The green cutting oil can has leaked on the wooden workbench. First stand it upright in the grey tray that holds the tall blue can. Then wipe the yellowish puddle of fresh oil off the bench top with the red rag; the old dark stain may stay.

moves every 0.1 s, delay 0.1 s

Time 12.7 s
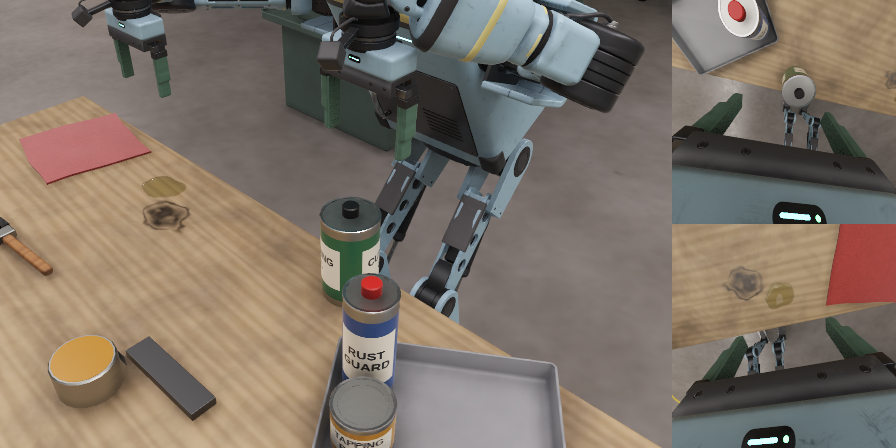C536 R414625529500600500429500571110e416603599 L510602437500600500429500571110e579580443

hold
L500505504498499501500
L500513511496496503500e512499499
L499522517493493506500e521499499
L499530522490491508500
L500537524490490508500
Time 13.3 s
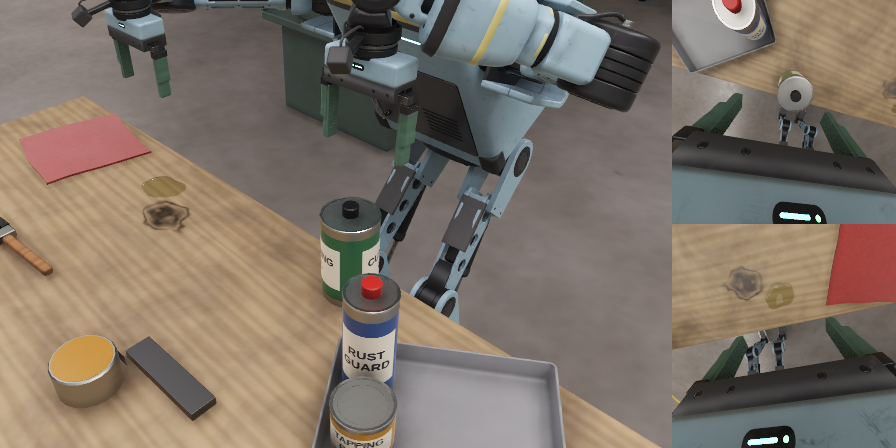C536 R414625529500600500429500571110e416603599 L509611443493599489423501564110e586581442

L500541523490490508500
L499543521491491507500
L499543519493493506500
L500537515495495504500
L500527510497496503500e500507498
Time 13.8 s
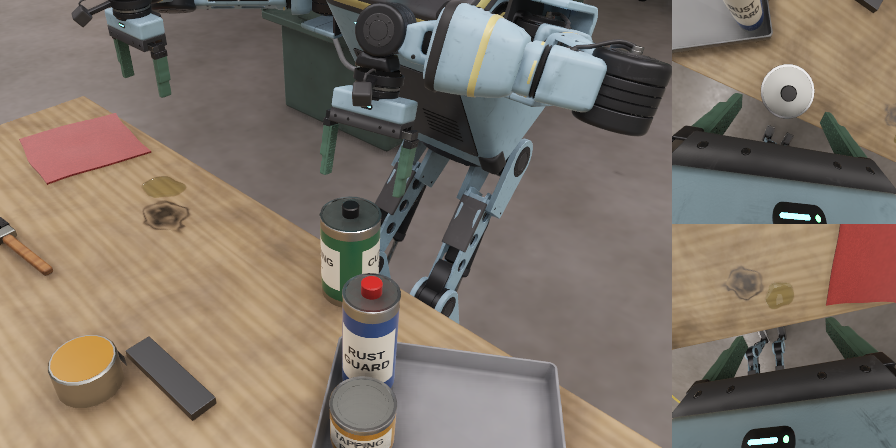C536 R414625529500600500429500571110e416603599 L509631453484595473415500552110e590588441

L500516505498497502500
L500506502
hold
hold
L498507496
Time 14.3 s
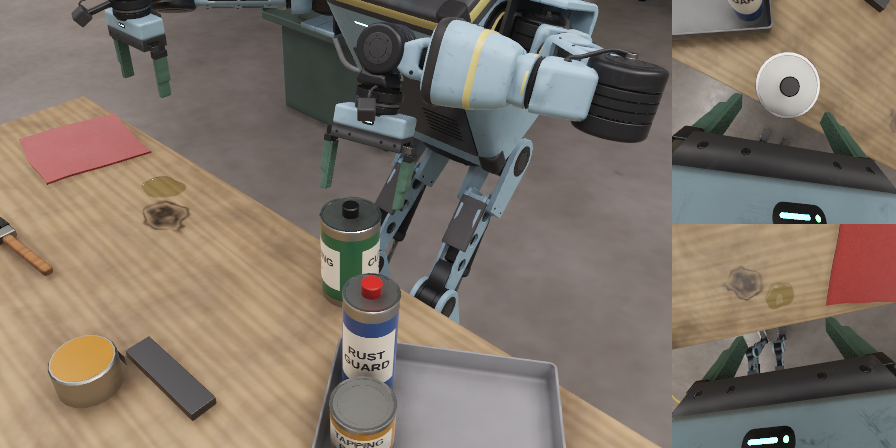C536 R414625529500600500429500571110e416603599 L509637455483594470413500549110e589590440

L496514493
L495520491
L494523490
L493525489
L493523489
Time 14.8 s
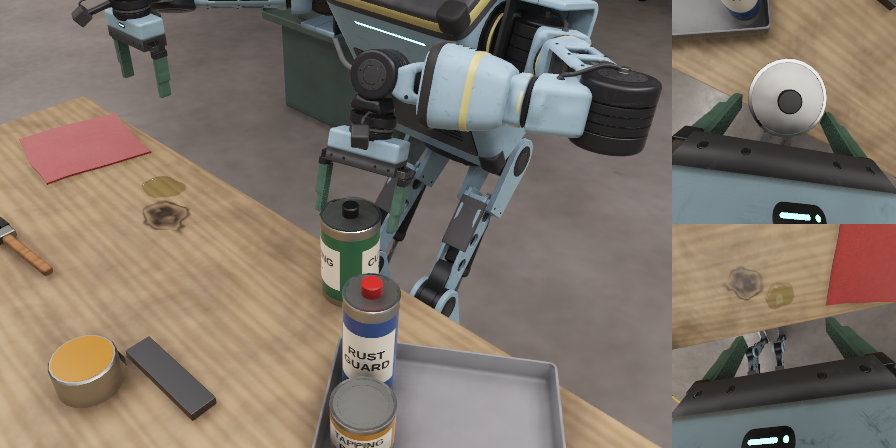C536 R414625529500600500429500571110e416603599 L507646451483594470413500549110e588594439

L495519491
L496514494
L498507497
hold
L500500500
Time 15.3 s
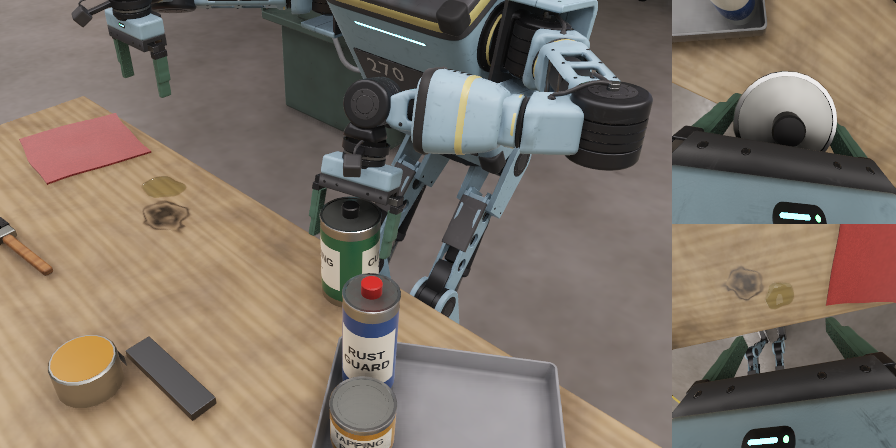C536 R414625529500600500429500571110e416603599 L504654448483594470413500549110e587598439

L500500500500500500460
L500500500500500500460
L500500500500500500460
L500500500500500500460
L500500500500500500490
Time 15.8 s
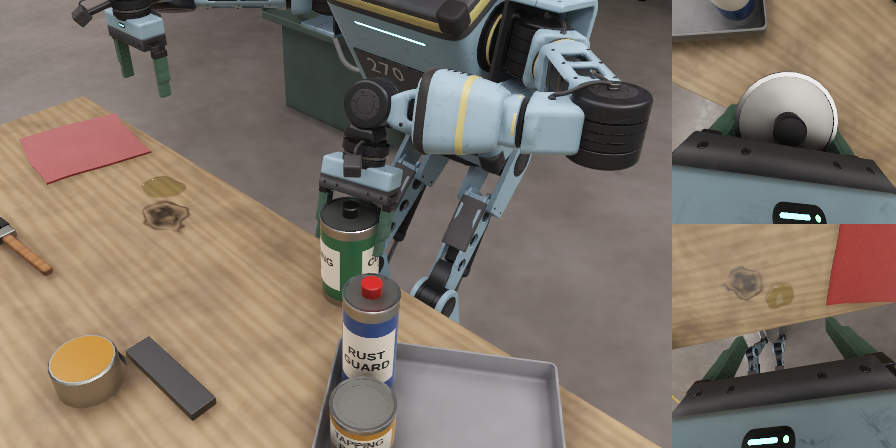C536 R414625529500600500429500571110e416603599 L504654448483594470413500549087e587598439

L500500500500500500490
L500500500500500500490
hold
hold
hold
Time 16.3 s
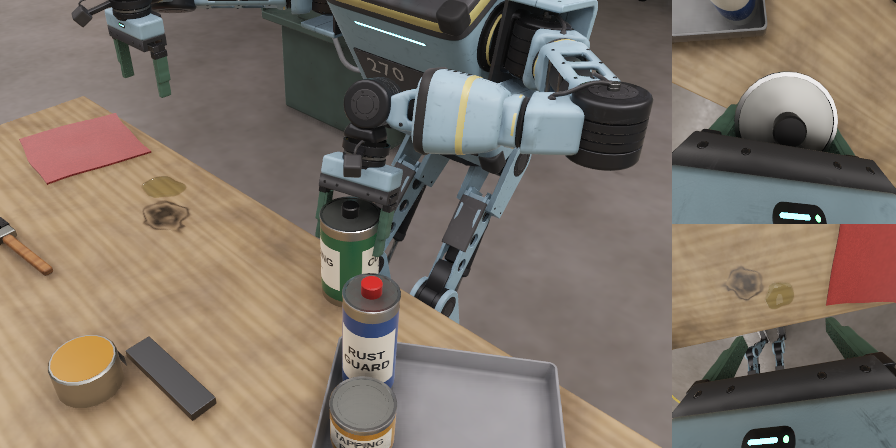C536 R414625529500600500429500571110e416603599 L504654448483594470413500549087e587598439

hold
L501489498
L503477495
L506461489e511482503
L511451486e517480503
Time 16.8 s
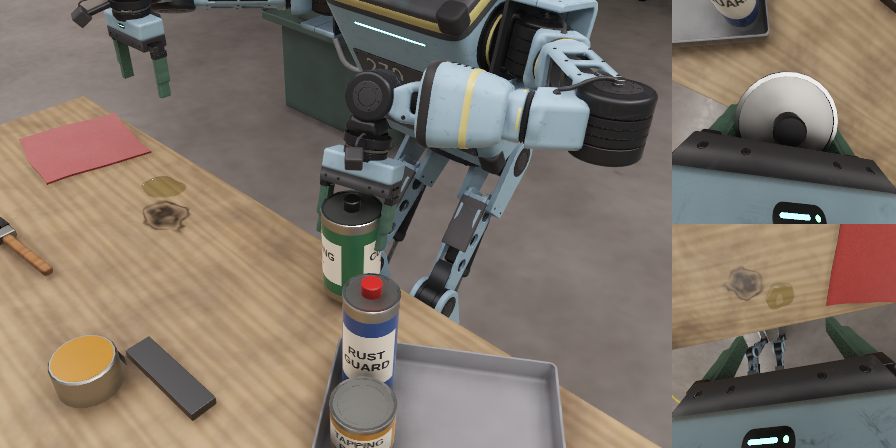C536 R414625529500600500429500571110e416603599 L506646445483594471413500549087e589595439

L518450481e522483504
L524456475e526487505
L531468469e533495505
L535476466e537501506
L539486465e538506507
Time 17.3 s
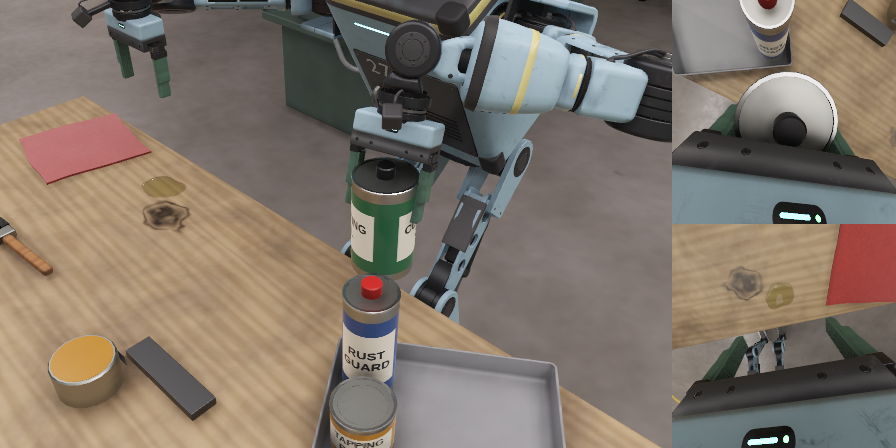C536 R414625529500600500429500571110e416603599 L518627433483594471413500549087e601590441

L540494464e537509508
L538495462
L535497460
L531497457
L527497454
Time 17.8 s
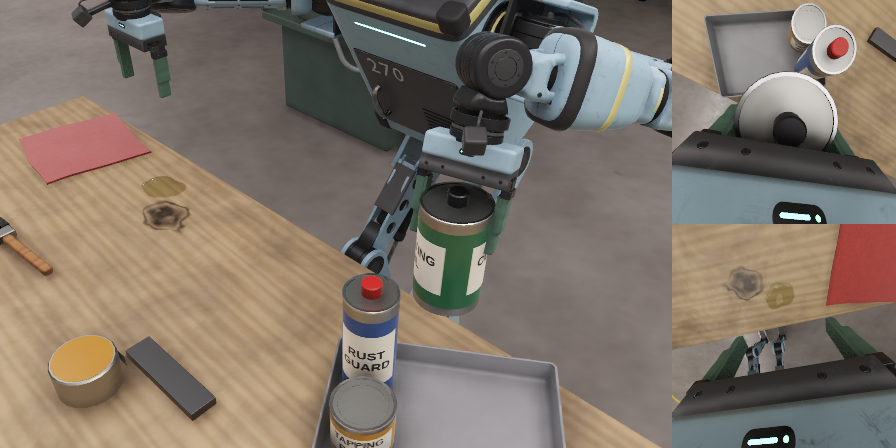C536 R414625529500600500429500571110e416603599 L537625412483594471413500549087e618594445

L521498451
L515500450
L509507454
L505516461e489501496
L503525473e493503497
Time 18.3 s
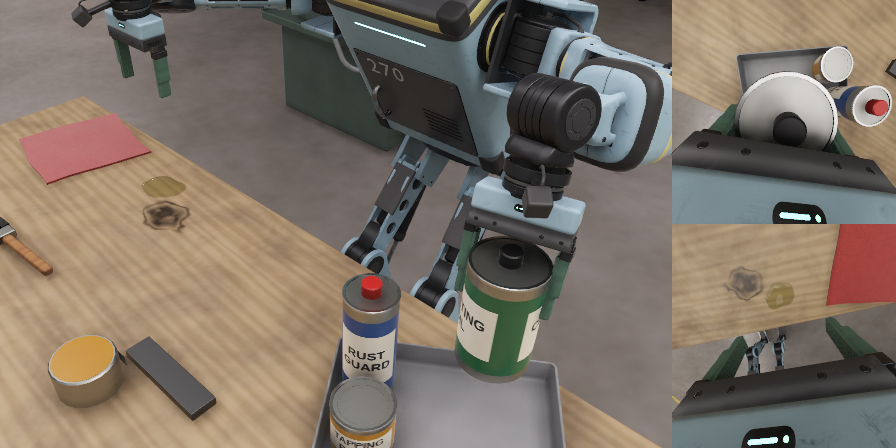C536 R414625529500600500429500571110e416603599 L546628386483594471413500549087e618597444

L501529484e497507498
L500526494e500506500
L499520499
L499509502
hold
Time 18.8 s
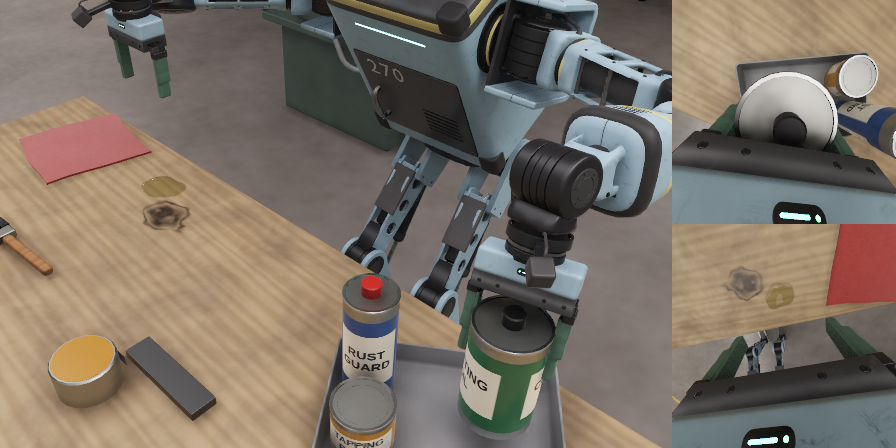C536 R414625529500600500429500571110e416603599 L547643379483594470413500549087e617600444

hold
hold
hold
hold
L499496501
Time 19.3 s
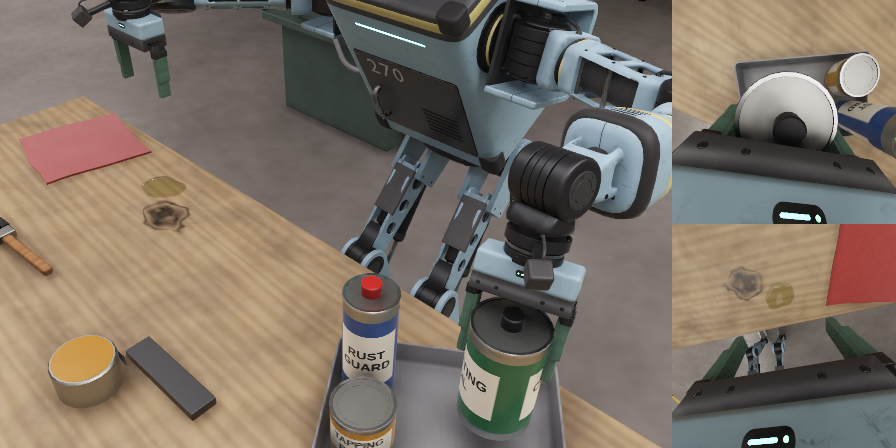C536 R414625529500600500429500571110e416603599 L547643379483594471413500549087e617600444

hold
hold
hold
L500504501
L499511500
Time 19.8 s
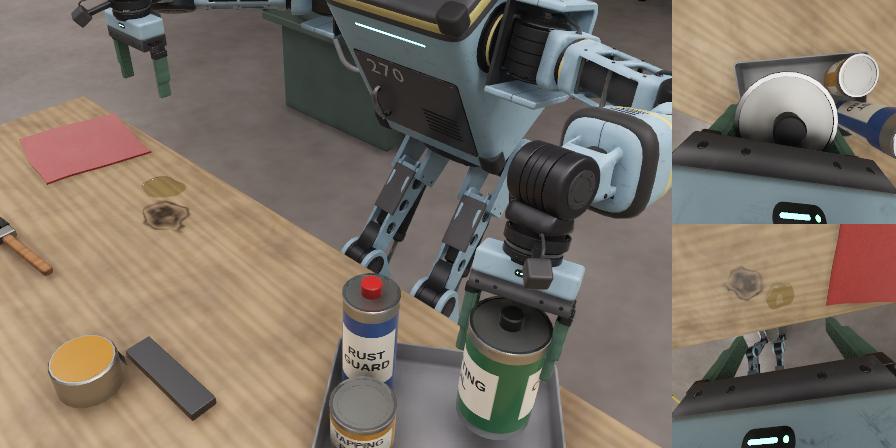C536 R414625529500600500429500571110e416603599 L547642379483594470413500549087e616600444

L498516500
L498515500
L498514500
L499510500
L499505501
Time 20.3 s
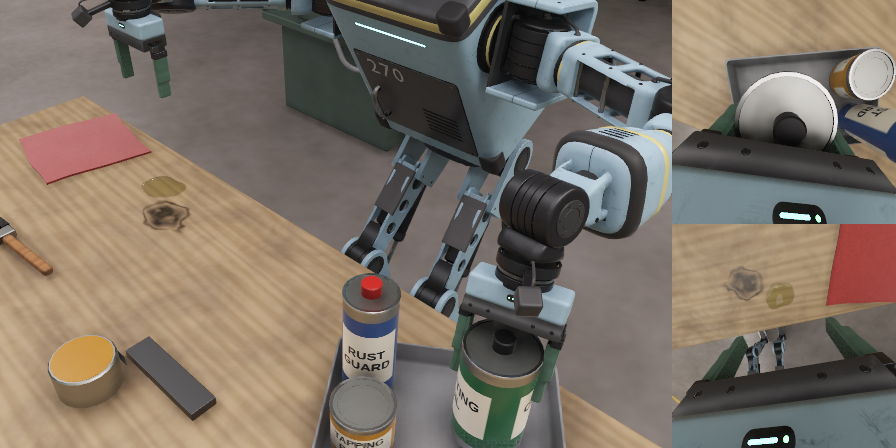C536 R414625529500600500429500571110e416603599 L545652379483594471413500549087e616603443

hold
L500499501
hold
L500501500500500500523
hold
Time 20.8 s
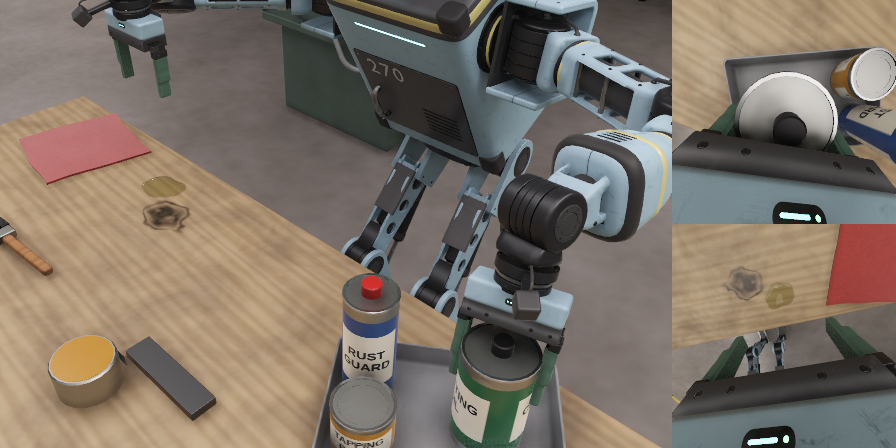C536 R414625529500600500429500571110e416603599 L545652379483594470413500549087e616603443

hold
hold
L501500501
L502493502
L502484504
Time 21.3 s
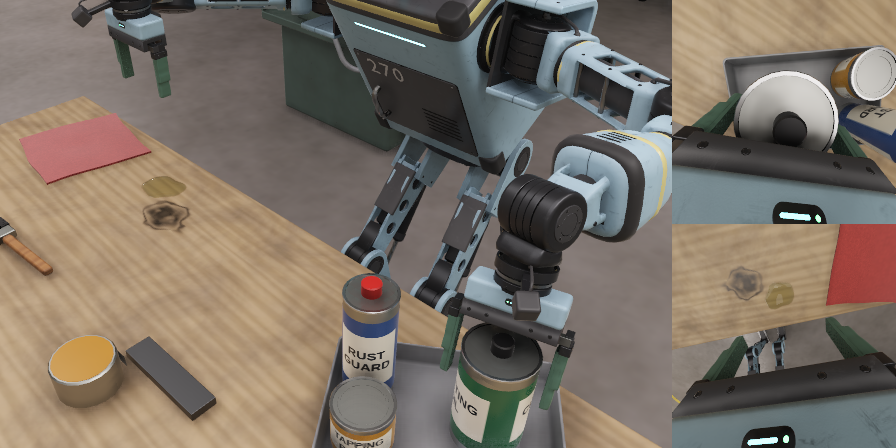C536 R414625529500600500429500571110e416603599 L546652379483594470413500549110e616603443

L504474507
L505466510
L506461512
L507460513
L508462513
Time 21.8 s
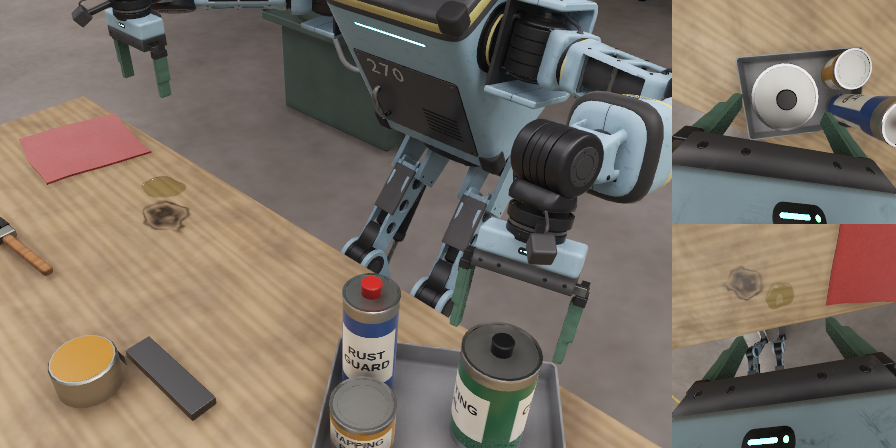C536 R414625529500600500429500571110e416603599 L548636384483594470413500549110e619600445

L507466511
L504474508
L503483505e500492501
L501492503
hold
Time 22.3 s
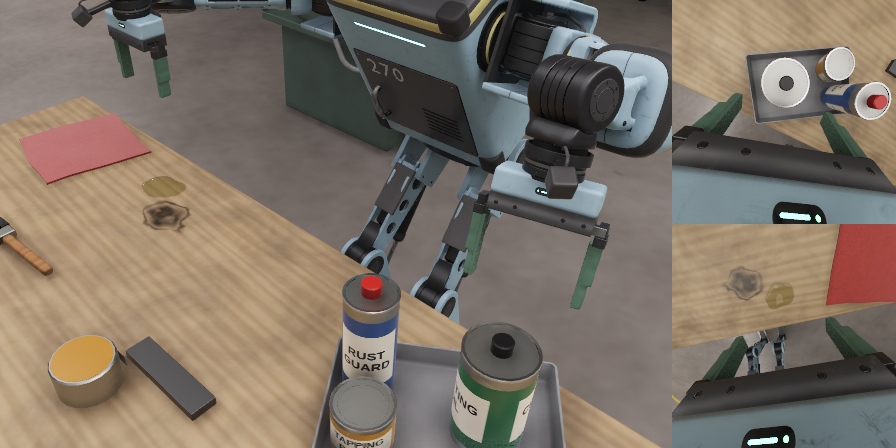C536 R414625529500600500429500571110e416603599 L551622389483594470413500549110e621596446

hold
hold
hold
hold
hold
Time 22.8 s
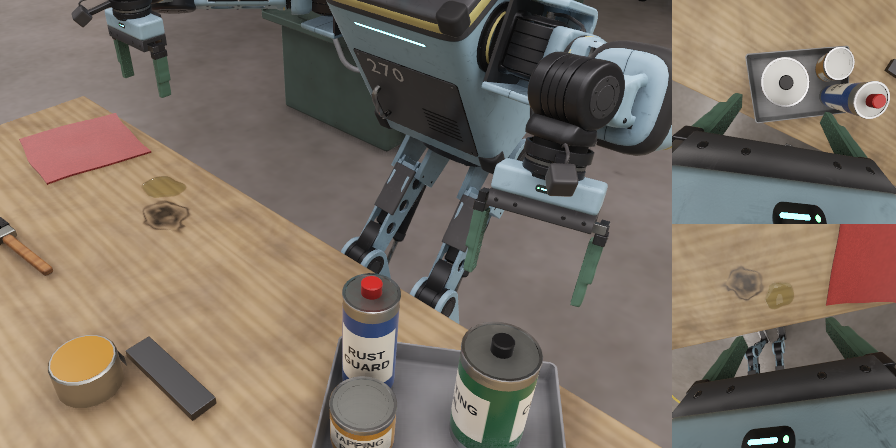C536 R414625529500600500429500571110e416603599 L551622389483594470413500549110e621595446

L500501499
hold
hold
hold
R492504503499501501500e499497508
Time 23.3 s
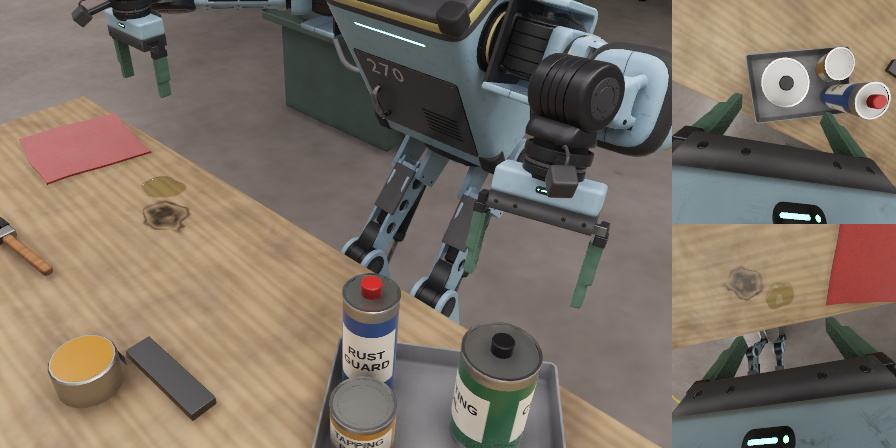C536 R414625529500600500429500571110e416603599 L551622388483594470413500549110e621595446

R482509507498501503500e498494517
R470514511496502505500e498492526
R463517514494503506500e499491533
R458519515493503507500e500495533
R457521516494503508500e500507528
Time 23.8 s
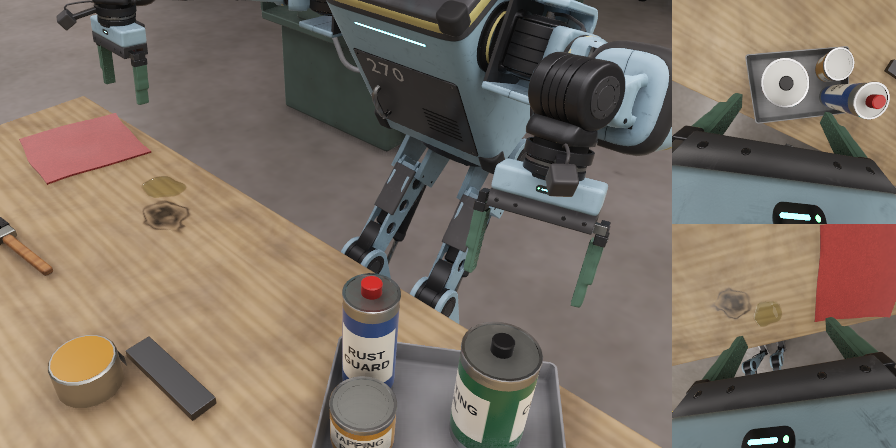C536 R398633535491599492432500574110e415600612 L551622389483594470413500549110e621595446

R457522516495503507500e500513522
R457521517495503506500e501512521
R456520517494503506500e502509521 L500498500
R457522516494503507500e502508518
R457524516495503507500
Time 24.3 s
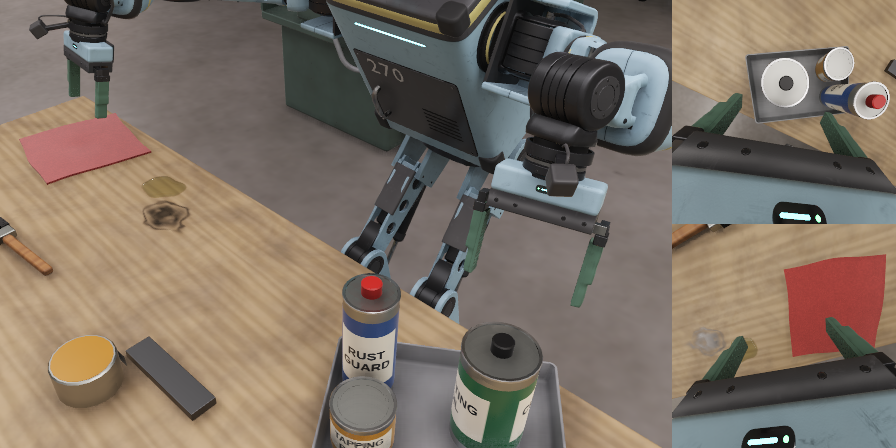C536 R377643543480597484436499577110e416604621 L551622389483594470413500549110e621595446

R458523516495504507500
R459525515494504507500
R460526515493504508500
R463526514493503508500
R467525512494503507500
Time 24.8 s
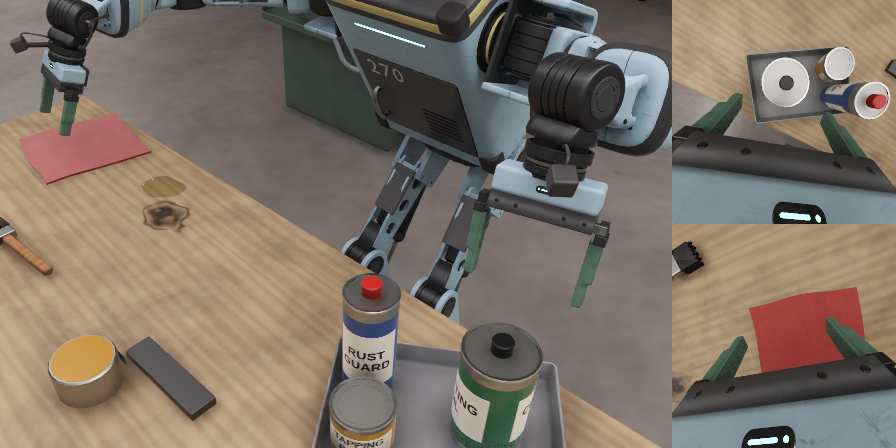C536 R355657552466591476442499581110e417610628 L551622389483594470413500549110e621595446

R476521508496503506500
R485515504497502504500
R493508502
R498502501499500501500
R500500500
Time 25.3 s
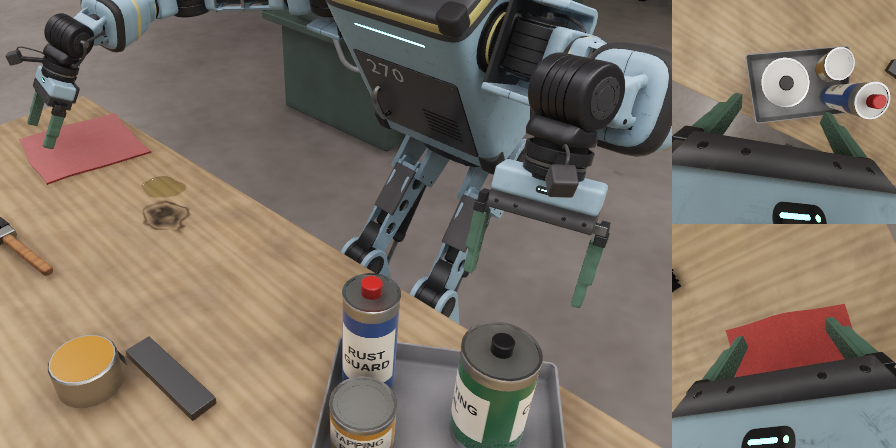C536 R346665555459587472444500583110e418614630 L551622389483594470413500549110e621595446

hold
R500502499
R500509499
R499517499
R499522499
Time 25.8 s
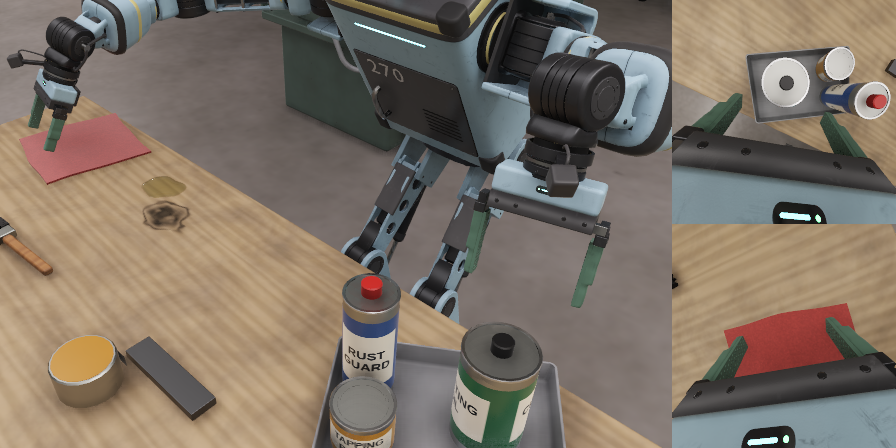C536 R346667555459587472444500583110e418615630 L551622389483594470413500549110e621595446

R500522499
R500519499
R500514500
R500508501
R500508501501500499490
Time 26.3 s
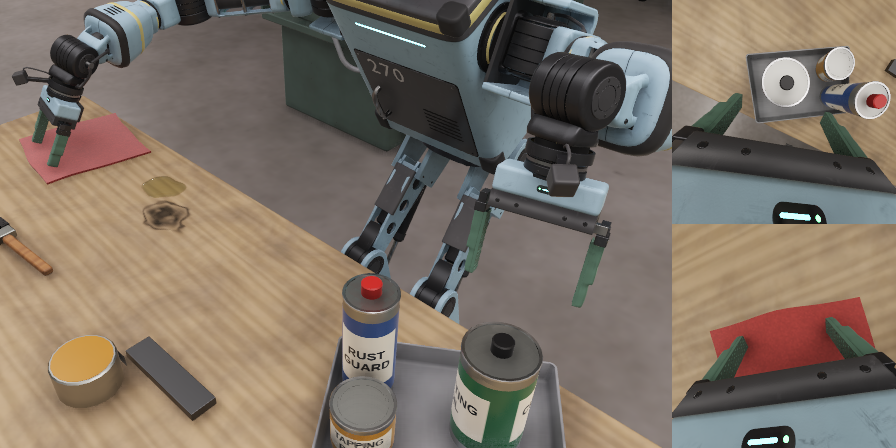C536 R345675555458586471444500583110e418618628 L551622389483594470413500549110e621595446

R500508501501500499490
R500508501501500499490
R500508501501500499490
R500508501501500499490
R500508501501500499490
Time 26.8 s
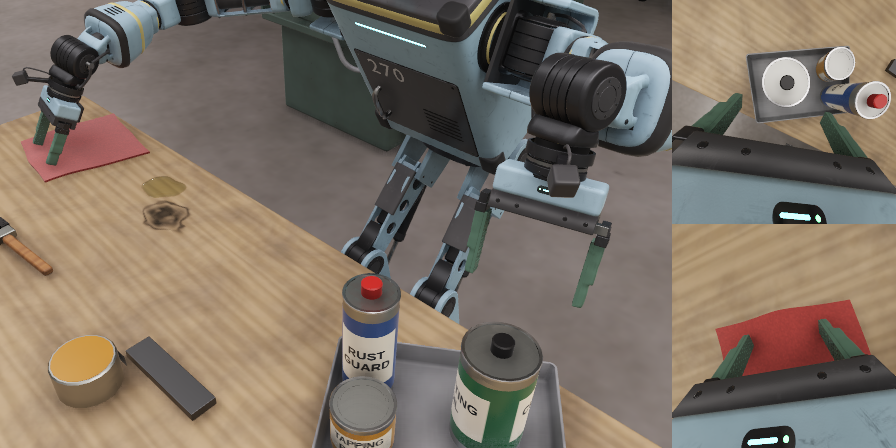C536 R345675555458586471444500583085e418618628 L551622389483594470413500549110e621595446

R500508501501500499490
R500508501501500499490
R501508501501500499490
R501508501501500499490
R500508501501500499490
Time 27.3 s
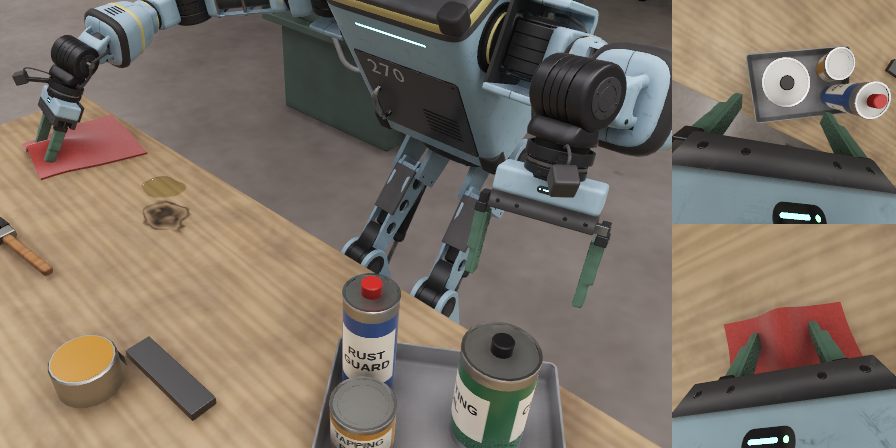C536 R345675555458586471444500583065e418618628 L551622389483594470413500549110e621595446

R500508501501500499490
R500508501501500499490
R500508501501500499490
R500508502501500499490
R500508502501500499490
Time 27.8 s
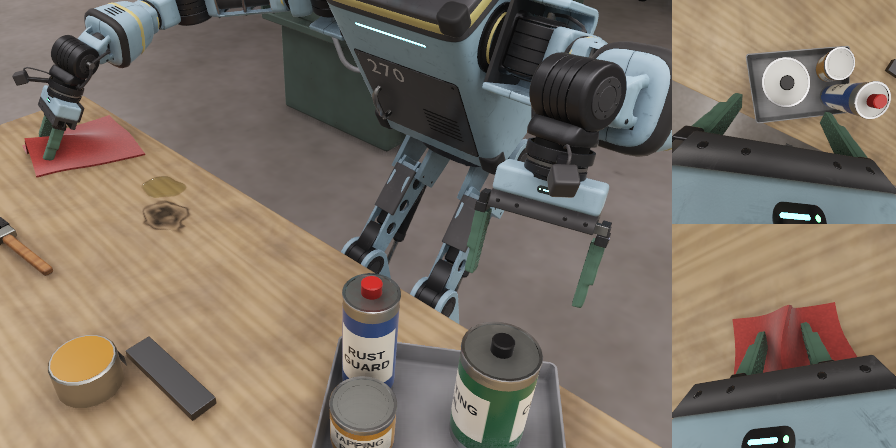C536 R345675555458586471444500583040e418618628 L551622389483594470413500549110e621595446

R500508501501500499490
R500508501501500498490
R500508501501500498490
R500508501501500499490
R501508500501500499490
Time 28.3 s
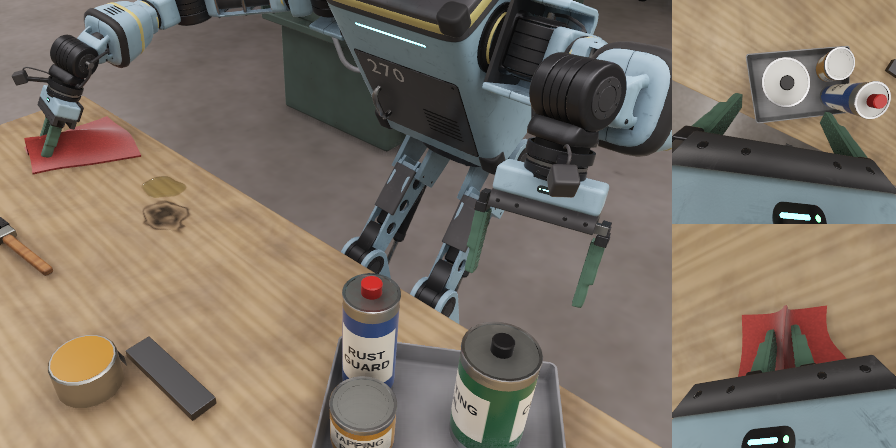C536 R345675555458586471444500583020e418618628 L551622389483594470413500549110e621595446

R501508501501500499490
R501508501501500499494
R500508501501500499494
hold
hold
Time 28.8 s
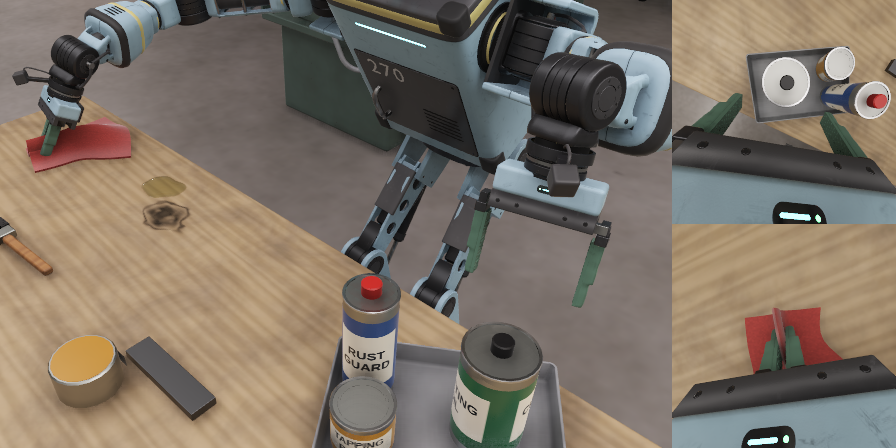C536 R345675555458586472444500583007e418618628 L551622389483594470413500549110e621595446

hold
hold
R509502496
R518497490
R531494481
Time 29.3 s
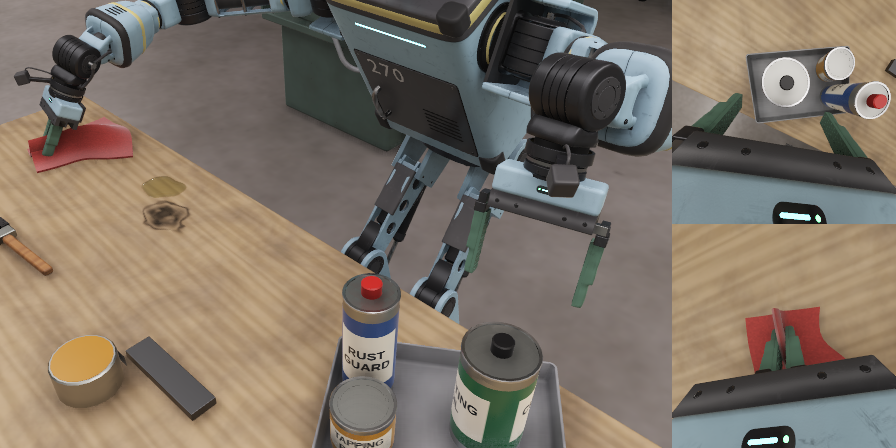C536 R348675554458586472444500583006e418618629 L551622389483594470413500549110e621595446

R540492475
R545495473e499496497
R546499472
R547503471
R547506472
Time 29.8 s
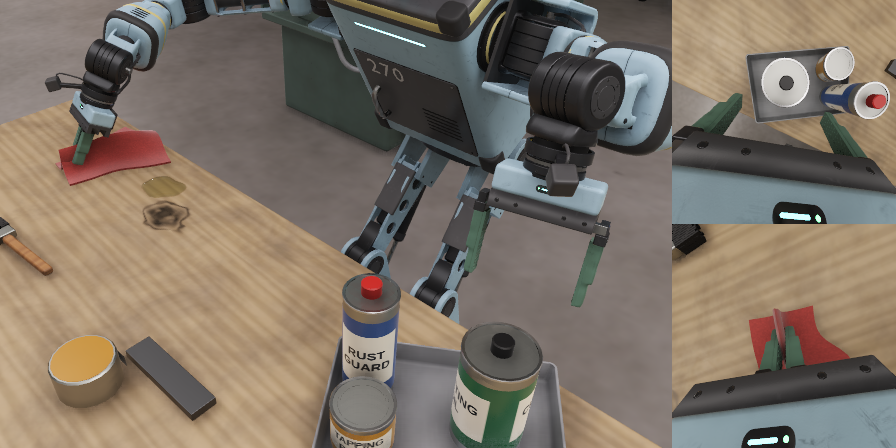C536 R369673540458586472444500583006e418617628 L551622389483594470413500549110e621595446

R544506474
R541506476
R537504477
R534502479
R534502479
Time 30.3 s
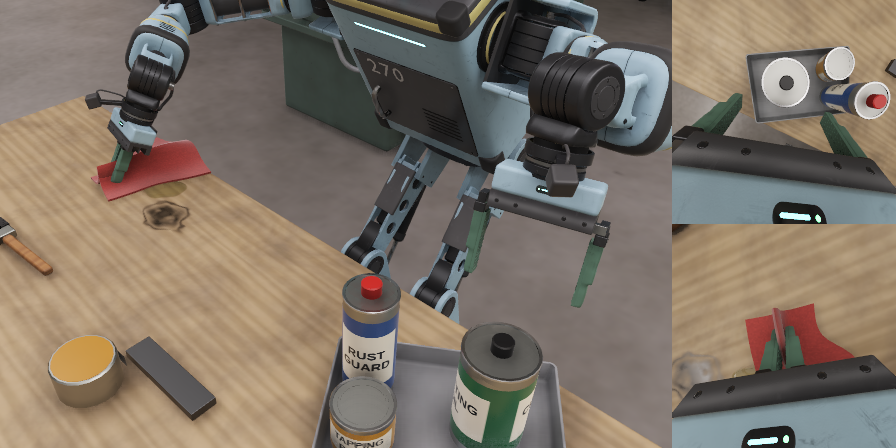C536 R391675527458586472444500583006e417620619 L551622389483594470413500549110e621595446

R534502480e499501478
R533502480
R533502480
R527502483
R520502488
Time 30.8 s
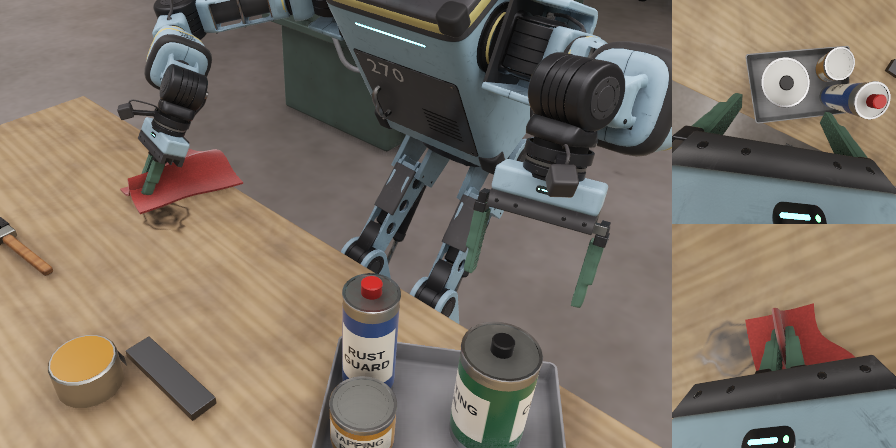C536 R409675516458586472444500583006e416622607 L551622389483594470413500549110e621595446

R511502493
hold
hold
hold
R504502509
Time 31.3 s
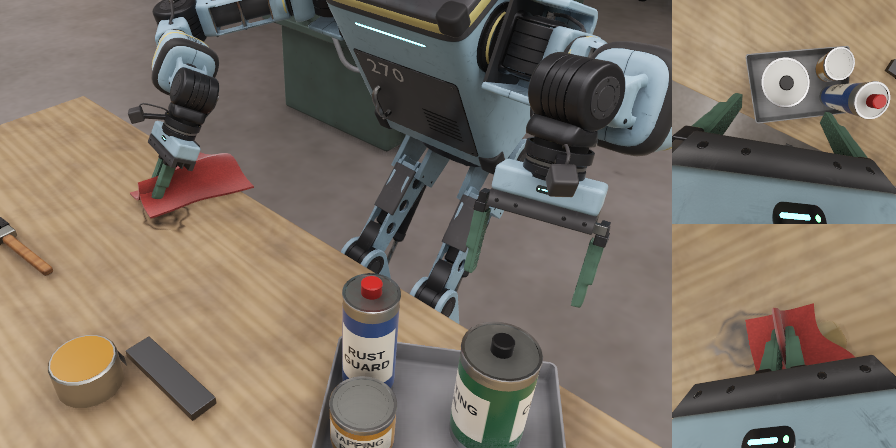C536 R413675513458586472444499583006e417623603 L551622389483594470413500549110e621595446

R507503518
R502503525
R494502527
R486502526
R480503522
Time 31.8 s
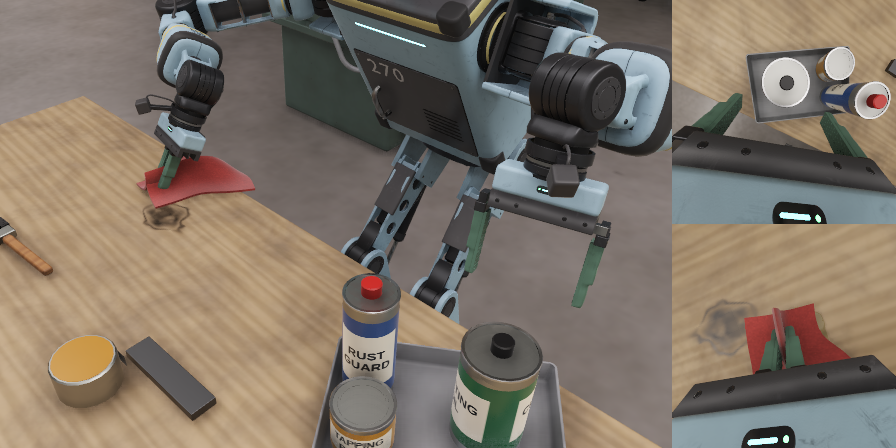C536 R413675523458586472444500583006e416622611 L551622389483594470413500549110e621595446

R475503515
R473502507
R476502494
R482503483
R493502475
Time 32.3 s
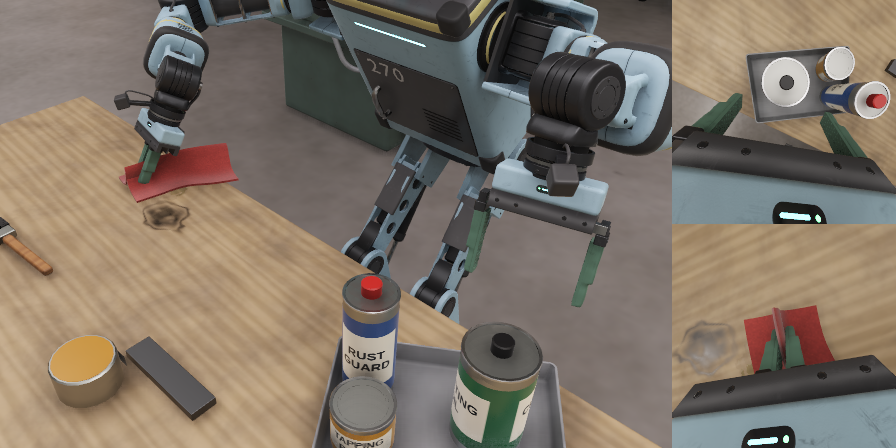C536 R402675526459587472444500583006e417621618 L551622389483594470413500549110e621595446

R503502474
R512502476
R518502480
R523502487
R525502496
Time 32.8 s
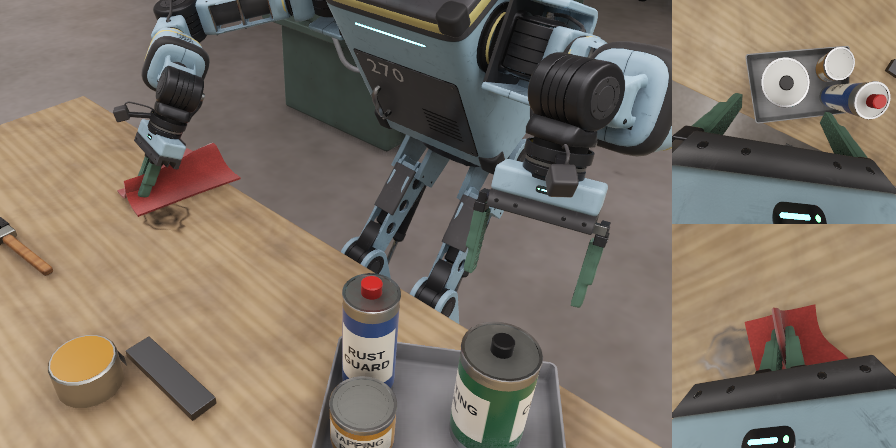C536 R408675514458586472444500583006e417623604 L551622389483594470413500549110e621595446

R520503510
R513503521
R502502527500500499500
R493502527
R484503525
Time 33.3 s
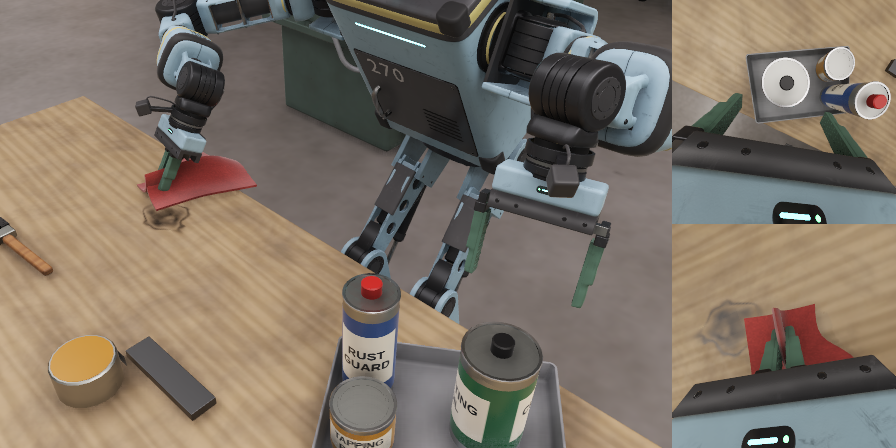C536 R414675522458586472444500583006e417623610 L551622388483594470413500549110e621595446

R479503520e500492524
R474503512
R472503503
R478502491
R486502480
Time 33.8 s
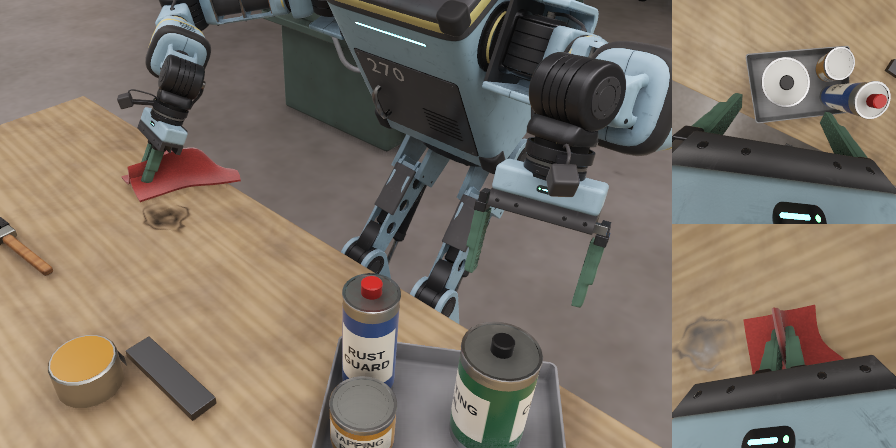C536 R403675527459587472444500583006e417620619 L551622389483594470413500549110e621595446

R497502474
R506502474
R514502477
R519502482
R523502491
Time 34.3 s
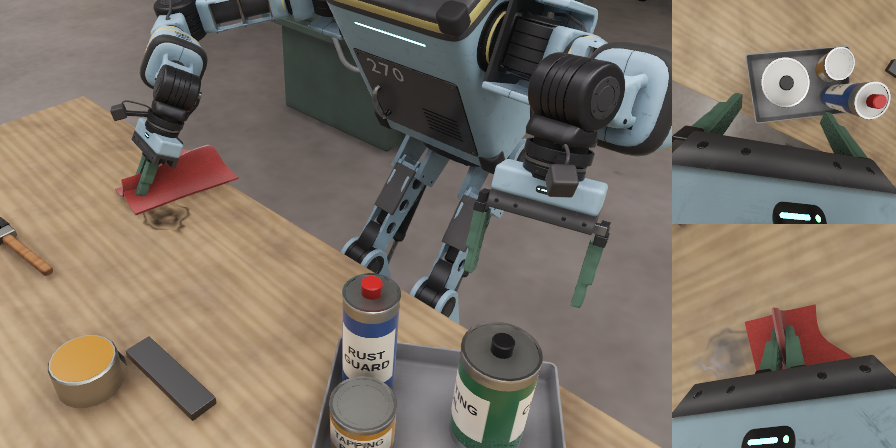C536 R405675515459587472444500583006e416622607 L551622389483594470413500549110e621595446

R524502501
R518503513
R510503522
R499502527
R490502528
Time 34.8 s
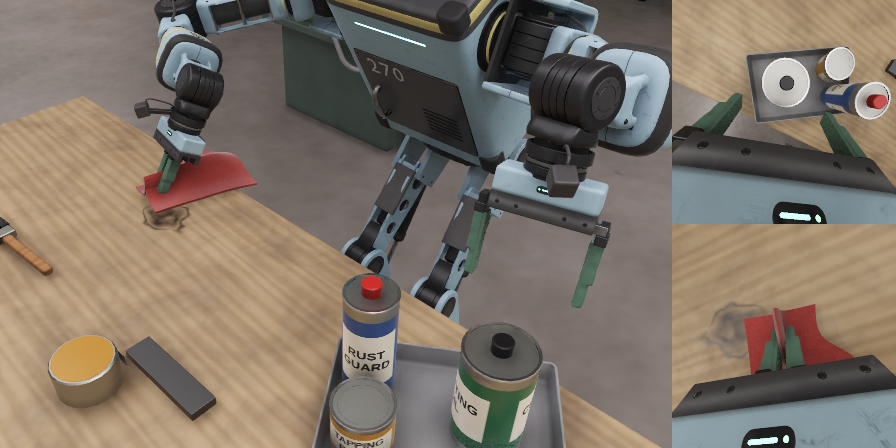C536 R415675519458586471444500583006e417623608 L551622388483594470413500549110e621595446

R482503524
R477503518
R474503509
R473503499
R480502487
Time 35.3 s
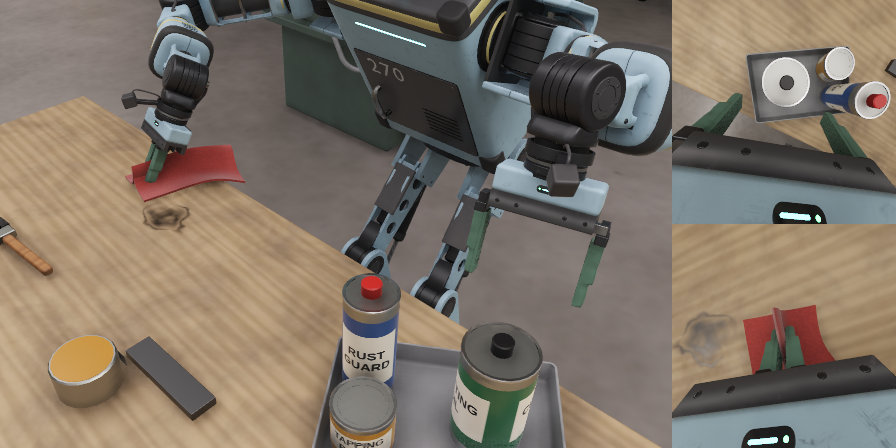C536 R405675528459587472444501583006e417621619 L551622389483594470413500549110e621595446

R489502478
R500503474
R509502474
R517502478e501501476
R521502483e501500481
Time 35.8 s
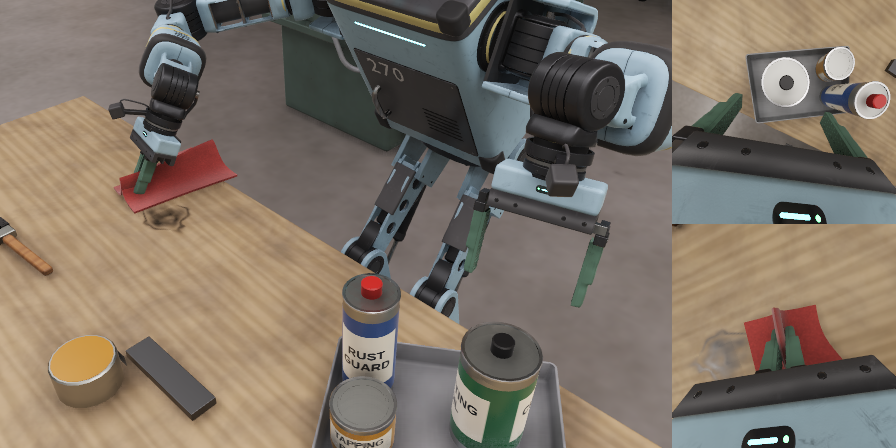C536 R404675516459587472444500583006e416622609 L551622389483594470413500549110e621595446

R521502492
R519502498
R511503501
hold
hold
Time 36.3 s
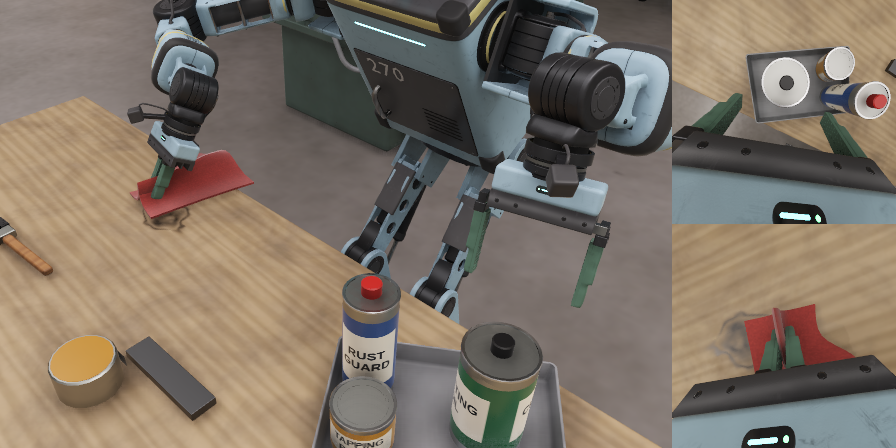C536 R413675513458586472444500583006e417623603 L551622389483594470413500549110e621595446

R500502501
R499502502
R491502507
R481502513501498500500
R471502518
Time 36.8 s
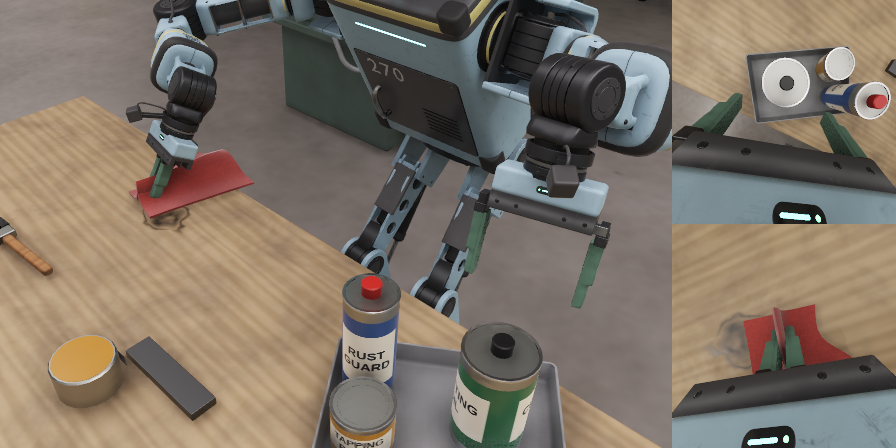C536 R411675515459586472444500583006e417622604 L551622388483594470413500549110e621595446

R466502521500498500500
R464502522500497499500
R464502523500497499500
R463502523501497500500
R463500524
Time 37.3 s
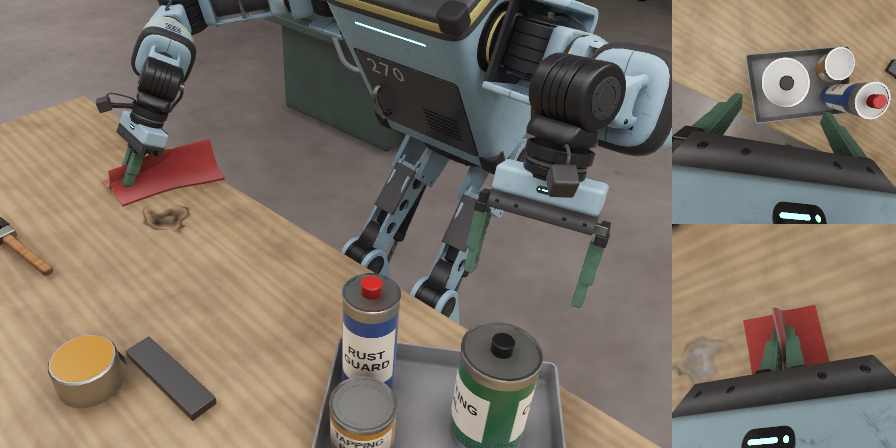C536 R392675526461587469439500579006e417620620 L551622389483594470413500549110e621595446

R460498526500498500500
R456495528500497500500
R454493529500497501500
R453494529500498501500
R454498529
